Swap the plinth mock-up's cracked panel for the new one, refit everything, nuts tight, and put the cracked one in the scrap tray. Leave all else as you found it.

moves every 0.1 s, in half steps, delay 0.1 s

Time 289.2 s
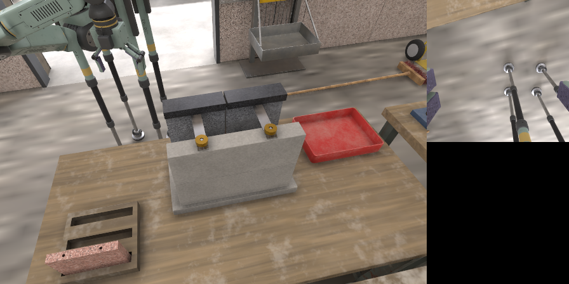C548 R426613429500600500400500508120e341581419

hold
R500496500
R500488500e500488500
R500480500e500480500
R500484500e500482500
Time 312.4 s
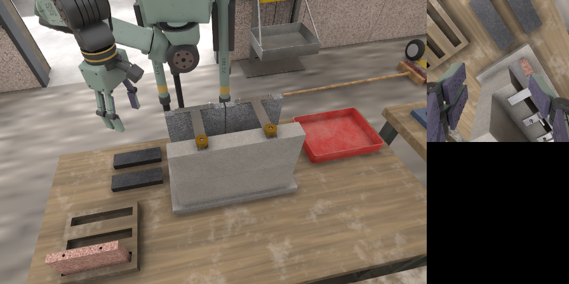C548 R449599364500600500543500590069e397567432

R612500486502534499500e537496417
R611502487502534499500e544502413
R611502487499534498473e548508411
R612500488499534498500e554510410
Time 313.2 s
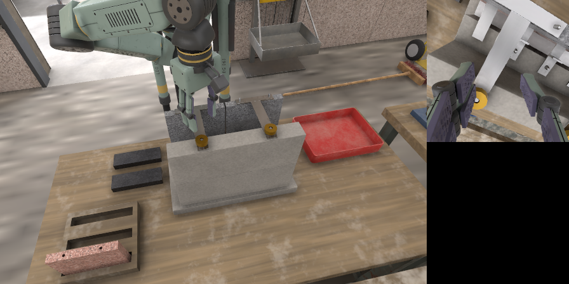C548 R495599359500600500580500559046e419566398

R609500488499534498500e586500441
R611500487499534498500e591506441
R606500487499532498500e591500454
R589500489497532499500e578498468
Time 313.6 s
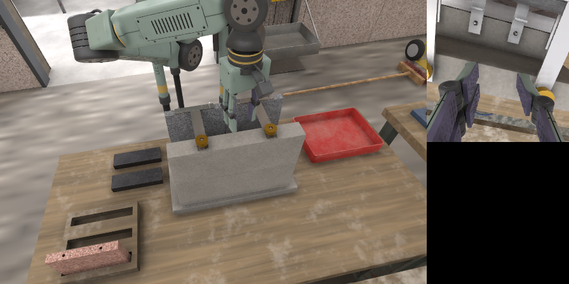C548 R518599357500600501592500538042e437566385

R564502493497532499500e560510473
R536500495499522498500e533514480
hold
R499500498
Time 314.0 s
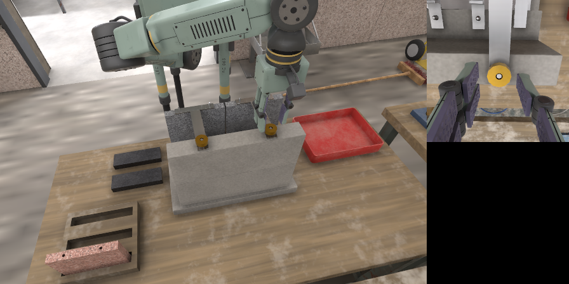C548 R533599355500600500598500519042e451567379

hold
R500502500
R500514500
R500526500
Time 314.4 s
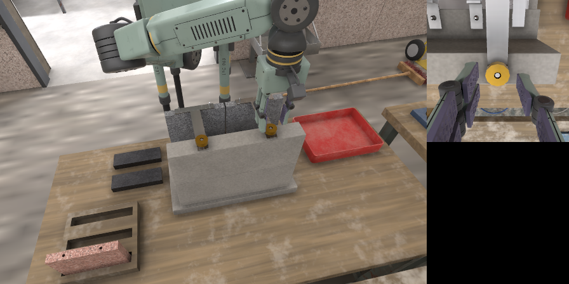C548 R533599355500600500598500518042e450568379

R498530501
R500526500
R500514500
hold
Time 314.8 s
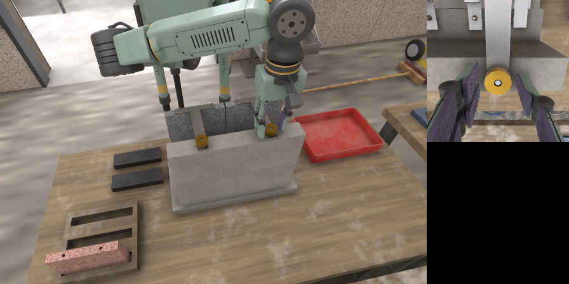C548 R533605355500600500598500518042e449570378

hold
R500500500500500500460
R500500500500500500460
R500500500500500500460
R500500500500500500462
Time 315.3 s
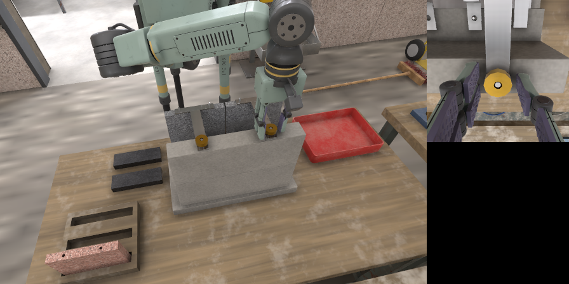C548 R532605355500600500598500518038e449570378

hold
hold
hold
hold
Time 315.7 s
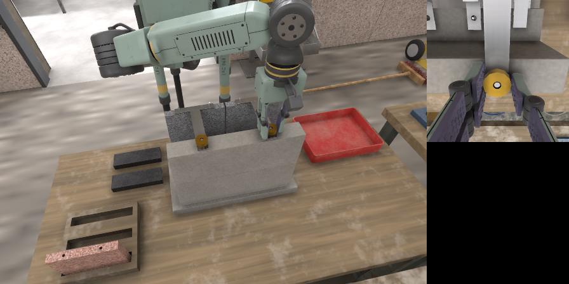C548 R533605355501600500598499518028e449570378

hold
hold
R498500501500456500500
R498500501498414501500
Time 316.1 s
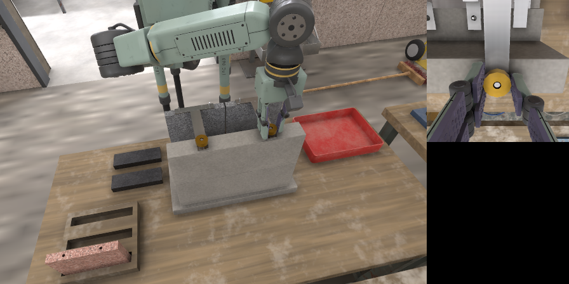C548 R533605355501600500598499518027e449570378

R498500501498390501500
R499500498501392502500
R499500498501390502500e507514492
R499500498498390501500
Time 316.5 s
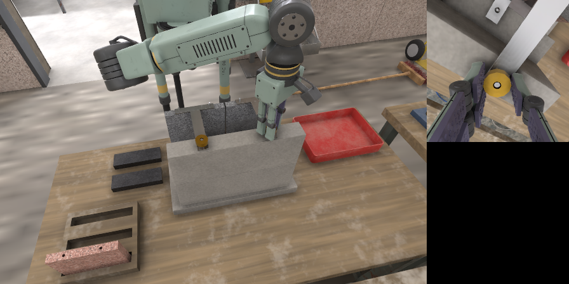C548 R533605355500600500565500576027e450576374

R499500498498392501500e500500500
R499500498500390500500e500502500
R499500498500392500500e497494504
R499500498500390500500e498498501
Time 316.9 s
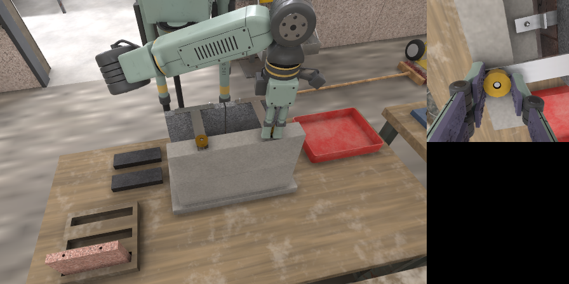C548 R533605355500600500494500600027e451577374

R499500498500392500500e501504497
R501500497500390500500e500502500
R501500497500390500500e500502500
R502500499500390500500e499494503
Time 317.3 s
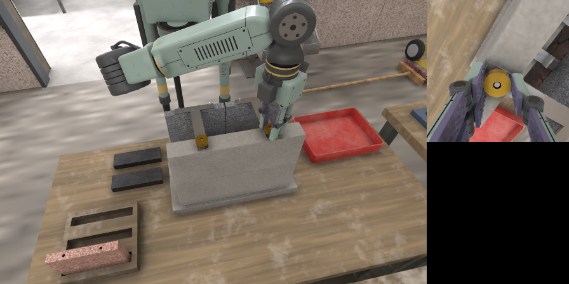C548 R532605355500600500425500567027e451577374

R502500499500390500500
R502500499500390500500e498498501
R502500499500392500500e500500500
R502500499500394500500e497490506
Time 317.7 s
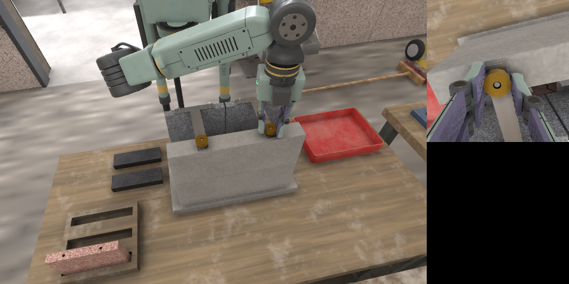C548 R532605355500600500400500495027e451578374

R502500499500414500500
R502500499500440500510e500500500
R503500501500468500500
R501500502500490500500
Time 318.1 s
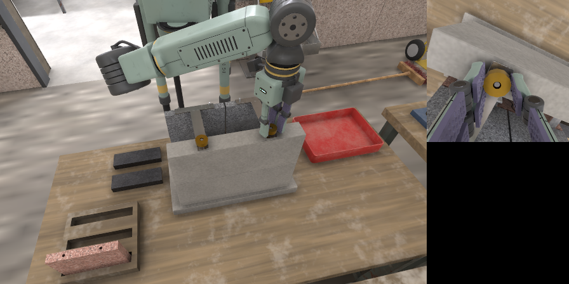C548 R532605355500600500421500439028e451577374

R498500501500498500500
R499500498500506500500
R500500500500544500500
R501500502500584500500
